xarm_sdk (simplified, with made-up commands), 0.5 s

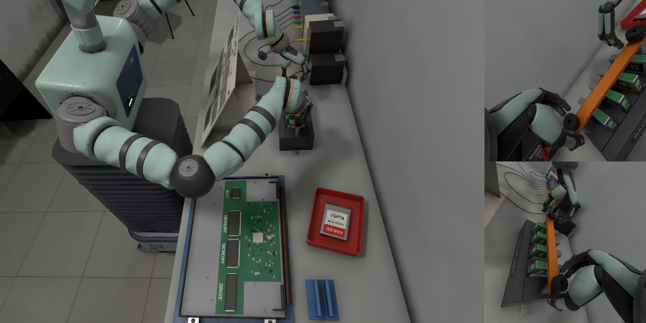R 619 -65 112, 0 1 -100, 63 78 0, 40, tips 13 13 104, 20 66 105, 5 66 105. L 618 132 112, 0 0 -100, -99 16 0, 44, tips 13 -10 105, 20 -66 106, 6 -65 105. Base. Camera 532 -664 743, -10 58 -81, 99 4 -9
right.set_servo_cartesian([618.6, -65.4, 111.6, 179.8, -0.3, 141.1])
right.set_gripper_position(426)
right.move_thumb(12.7, 12.7, 104.2)
right.move_index(19.9, 65.7, 105.1)
right.move_middle(4.9, 65.7, 104.7)
left.set_servo_cartesian([617.6, 131.8, 112.2, 179.8, 0.2, -99.1])
left.set_gripper_position(459)
left.move_thumb(13.5, -9.6, 105.0)
left.move_index(20.4, -66.1, 105.6)
left.move_middle(5.8, -65.4, 104.7)
base.move(0.0, 0.0, 0.0)

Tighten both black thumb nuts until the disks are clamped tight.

right.set_servo_cartesian([616.8, -65.9, 114.2, 179.7, -0.1, 141.1])
right.set_gripper_position(430)
right.move_thumb(12.9, 12.7, 104.2)
right.move_middle(4.9, 65.2, 104.6)
left.set_servo_cartesian([613.7, 131.3, 115.3, 179.9, 0.2, -99.1])
left.set_gripper_position(431)
left.move_thumb(13.2, -11.7, 104.9)
